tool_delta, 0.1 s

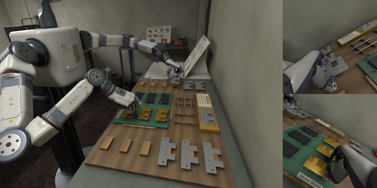R -76 389 615, 9 97 23, 98 -5 -17, 12, tips 18 28 106, 18 66 107, 6 43 74, -10 41 63, -21 38 58. L 195 385 942, 0 97 -25, -96 8 29, 31, tips 16 -16 108, 16 -79 109, 6 -44 67, -10 -40 59, -21 -40 54. Base. Camera 1296, -3 45 89, 100 6 0

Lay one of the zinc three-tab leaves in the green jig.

R458536492501500501501t500500500i500500500m500501500r500500502l500500501 L545507501500500500485t500493498i501506498m500500497r500499498l500499498 B500500500
